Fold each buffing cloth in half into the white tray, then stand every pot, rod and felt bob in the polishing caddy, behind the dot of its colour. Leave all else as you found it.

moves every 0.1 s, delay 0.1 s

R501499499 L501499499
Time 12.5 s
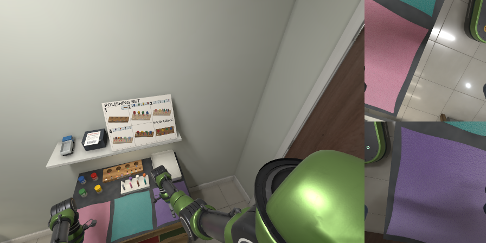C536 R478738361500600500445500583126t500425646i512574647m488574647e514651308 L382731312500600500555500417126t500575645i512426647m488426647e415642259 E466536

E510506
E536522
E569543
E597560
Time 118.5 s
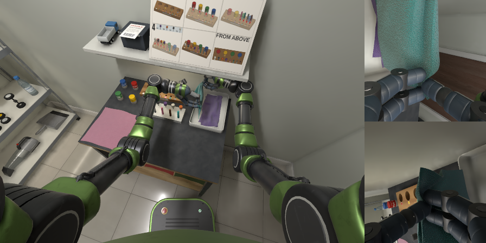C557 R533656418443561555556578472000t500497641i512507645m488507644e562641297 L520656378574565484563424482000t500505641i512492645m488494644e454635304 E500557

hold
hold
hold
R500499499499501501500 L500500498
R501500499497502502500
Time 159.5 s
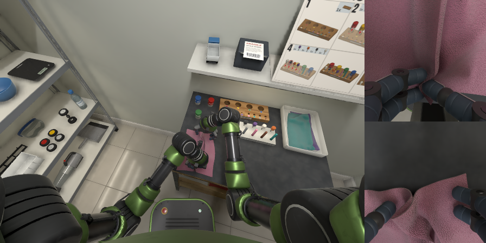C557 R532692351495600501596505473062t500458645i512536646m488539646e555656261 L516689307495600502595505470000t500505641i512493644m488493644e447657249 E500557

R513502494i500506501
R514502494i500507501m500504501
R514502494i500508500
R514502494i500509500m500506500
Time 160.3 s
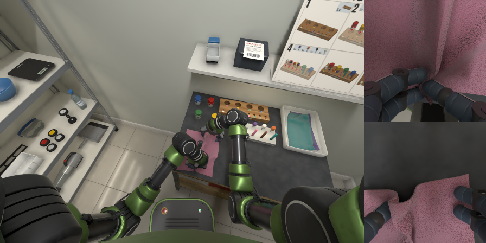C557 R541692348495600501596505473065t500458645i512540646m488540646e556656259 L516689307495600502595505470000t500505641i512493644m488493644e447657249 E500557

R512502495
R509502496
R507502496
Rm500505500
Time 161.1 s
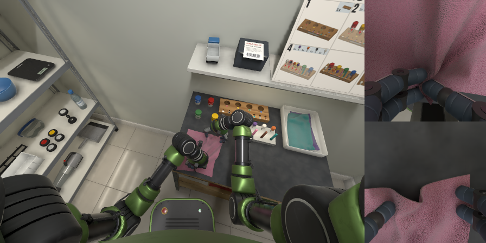C557 R545692347495600501596505473068t500458645i512543647m488543647e556656258 L516689307495600502595505470000t500505641i512493644m488493644e447657249 E500557

R500494499t500501500i500503500
Rt500507499i500494499m500494499
R499497499t500514498i500486499m500488499
R499498499t500498500i500499499m500498500
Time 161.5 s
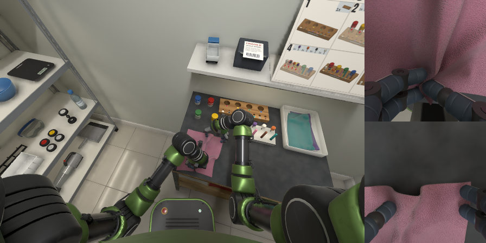C557 R544691347495600501596505473063t500462645i512543647m488542646e556656258 L515689307495600502595505470000t500505641i512493644m488493644e447657249 E500557

Rt500493501i500501500m500501500
Ri500503500
Rm500501500
hold
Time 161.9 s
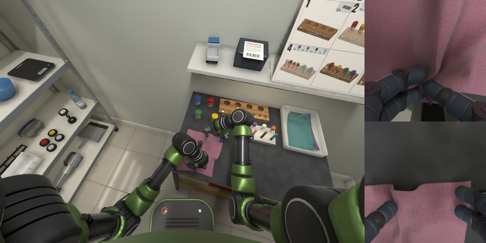C557 R544690347495600501596505473065t500458645i512541646m488541646e556656258 L515689307495600502595505470000t500505641i512493644m488493644e447657249 E500557

hold
R500501499
R500503498
R500506498
R500506497
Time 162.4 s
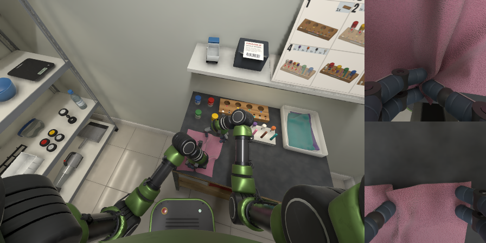C557 R544691347495600501596505473066t500458645i512541646m488541646e556656258 L515689307495600502595505470000t500505641i512493644m488493644e447657249 E500557

R500505498
hold
R501503499t500502500
R502502499t500502500
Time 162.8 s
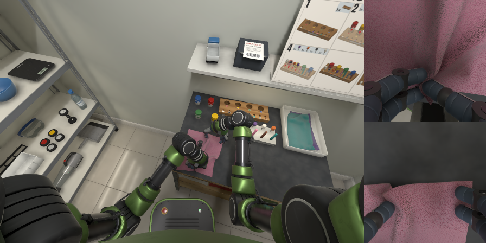C557 R545692347495600501596505473066t500457645i512540646m488540646e556656257 L516689307495600502595505470000t500505641i512493644m488493644e447657249 E500557

R505502498t500502500
R508502497
R510501496m500503501
R511501495i500504501
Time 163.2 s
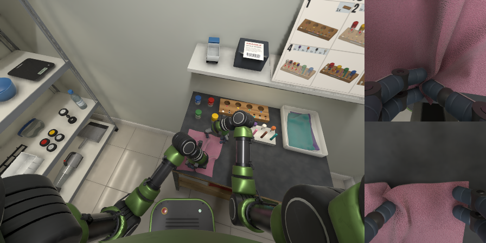C557 R547692346495600501596505473062t500458645i512537646m488537646e556656257 L516689307495600502595505470000t500505641i512493644m488493644e447657249 E500557

R511501495t500501500i500505501m500505501
R511501495i500505501m500506501
R510501495t500499500i500506501m500507501
R508502496t500499500i500507501m500508501
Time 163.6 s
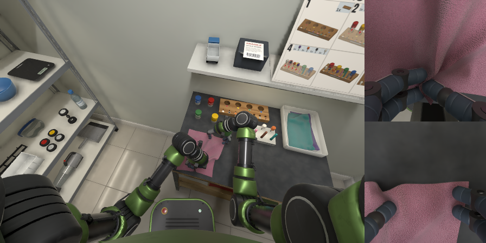C557 R550692345495600501596505473062t500459645i512538646m488538647e557656256 L516689307495600502595505470000t500505641i512493644m488493644e447657249 E500557

R505502497
R503502498i500507501m500508501
R502501498m500509500
Ri500507500
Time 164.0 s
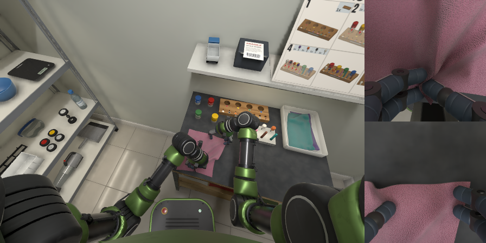C557 R551692344495600501596505473064t500458645i512539647m488540647e557656256 L516689307495600502595505470000t500505641i512493644m488493644e447657249 E500557

R502499499i500507500m500508500
R501496499i500507500
R500495499i500506500m500504500
R498494500t500502500
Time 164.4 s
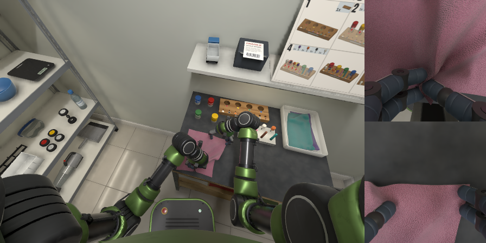C557 R551691344495600501596505473071t500458645i512546647m488547647e556656256 L515689307495600502595505470000t500505641i512493644m488493644e447657249 E500557

R495495500501501500500t500505500i500490500m500490500
R492496501500502499500i500489500m500489500
R488497501500503498500t500505500i500489500m500488500
R484497502499503498500t500505500i500495500m500495500
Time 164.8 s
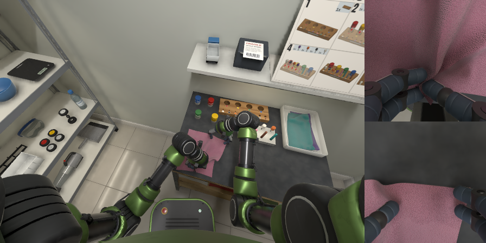C557 R549690344496600501596504471057t500463645i512536647m488537647e556656256 L515689307495600502595505470000t500505641i512493644m488493644e447657249 E500557

R481498503500504498500i500495500m500495500
R477498504500505498500t500505499i500496499m500496499
R476498504499506497500t500501500i500499500m500499500
R476499504499506497500i500499500m500498500
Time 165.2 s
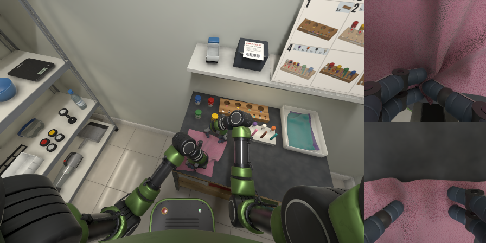C557 R542690346499600500594501466047t500468645i512532646m488533646e555656256 L515689307495600502595505470000t500505641i512493644m488493644e447657249 E500557

R480499504499505498500m500499500
R485499503500503499500
R491499501500502499500
hold
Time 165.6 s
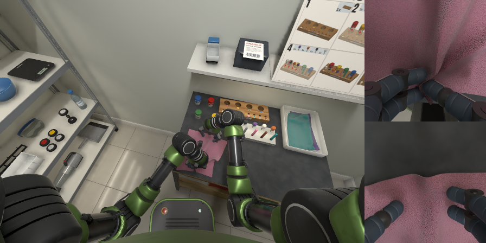C557 R536690347501600500592499462048t500467645i512532647m488532646e554656257 L515689307495600502595505470000t500505641i512493644m488493644e447657249 E500557

hold
hold
R499501500
R497502501
R496504501
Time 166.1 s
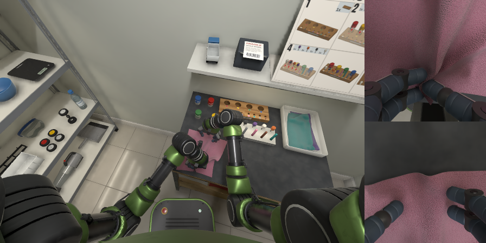C557 R536690347501600499592498461048t500467645i512532647m488532646e554656258 L515689307495600502595505470000t500505641i512493644m488493644e447657249 E500557

R496506501
R498508500
R499508499
R499507499
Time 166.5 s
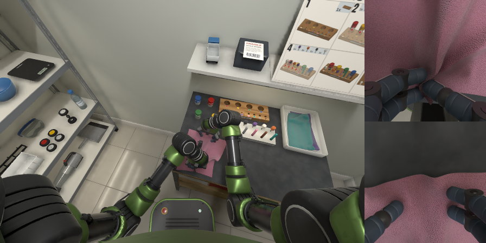C557 R535692348501600499592498461048t500467645i512532647m488532646e554656257 L515689307495600502595505470000t500505641i512493644m488493644e447657249 E500557

R499505499
R500505499
hold
hold
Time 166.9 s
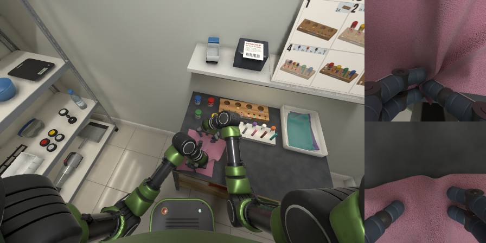C557 R535693348501600500592499461047t500468645i512532647m488532646e554656258 L515689307495600502595505470000t500505641i512493644m488493644e447657249 E500557

Rt500502500i500497500m500497500
Rt500509499i500492499m500493499
Rt500519495i500484497m500485497
Rt500527491i500478494m500479494
Rt500525491i500480494m500482495
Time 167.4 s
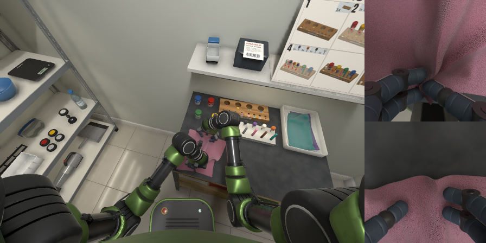C557 R535693348501600500592499461021t500484641i512523645m488519644e554656257 L516689307495600502595505470000t500505641i512493644m488493644e447657249 E500557

Rt500512497i500484497m500489498
Rt500501502i500494500m500496501
R499500499t500495504i500501502m500501502
Rt500490505i500506503m500505503
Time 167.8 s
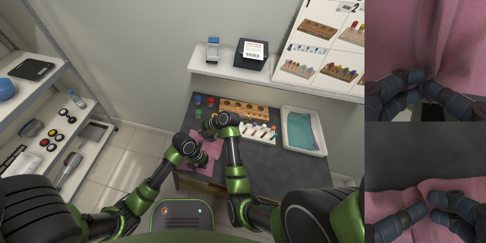C557 R535694348502600500592498461001t500493639i512510642m488512643e554656257 L515689307495600502595505470000t500505641i512493644m488493644e447657249 E500557

R499502499500500499500t500486506i500509504m500508504
Rt500492504i500507503m500507503
R500503499499500498500t500493504i500506504m500506504
Rt500496503i500502503m500502503
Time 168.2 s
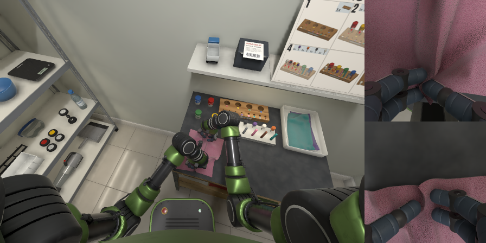C557 R535693348503600500592498461010t500487643i512514645m488514645e554656258 L516689307495600502595505470000t500505641i512493644m488493644e447657249 E500557

R500504499499500498500t500503499i500498500m500498500
R500505499499500498500t500514494i500489496m500489496
Rt500522489i500483493m500483493
R499503499499500499500t500517491
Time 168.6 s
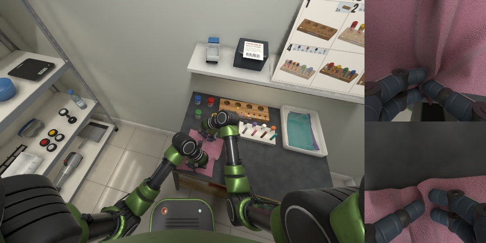C557 R535694348505600498592495461000t500494641i512509644m488511644e554656259 L515689307495600502595505470000t500505641i512493644m488493644e447657249 E500557

R498503499499500499500i500486494m500485494
Rm500484494
R498502499500500499500t500514493
hold
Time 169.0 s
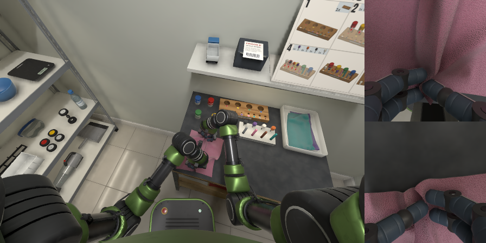C557 R535694348506600497592493461000t500494641i512509644m488511644e554656259 L515689307495600502595505470000t500505641i512493644m488493644e447657249 E500557

hold
R499502499
R499502499500500500500
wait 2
R499501499t500514492 L500499499
R499500499 L500498499
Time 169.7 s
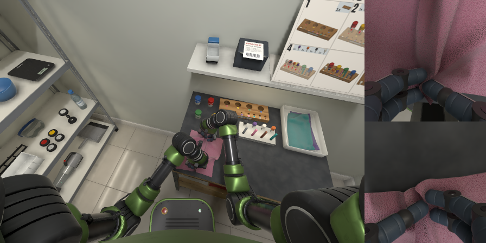C557 R535693348507600497592493461000t500495641i512508644m488511644e554656259 L515689307495600502595505470000t500505641i512493644m488493644e447657249 E500557

R499496499501500501500 L500496499
R498493500501499502500 L500494499
R499488500501499503500i500487494 L500492499500500499500
R499484501501499503500t500514493m500485493 L501490499
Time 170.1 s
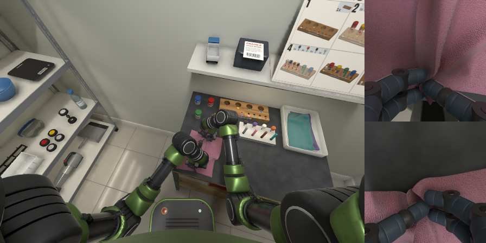C557 R534692348505600498592495462000t500496640i512507643m488509644e554656259 L516688306495600502595505470000t500505641i512493644m488493644e447657249 E500557

R499482501502500504500 L501488499499500498500
R498481501502500504500i500487494 L501486499499500498500
R498481500502499504500m500485493 L501486499499500498500
R498480501502499504500 L501485499499500497500
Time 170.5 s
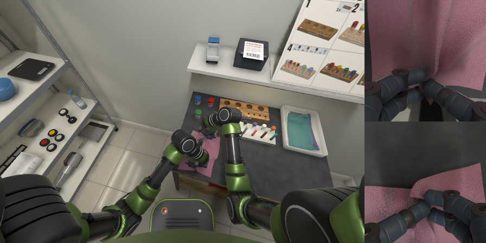C557 R534686348500600500593500463000t500496640i512507644m488508644e554656260 L516683306498600501595503470000t500505641i512493644m488493644e448657250 E500557

R498480501502500504500i500486494 L501485499499500497500
R498480501502500504500t500514493 L501484498499500497500
R498480500502500504500 L501484498499500497500
R498480500503500504500 L501483498499500496500
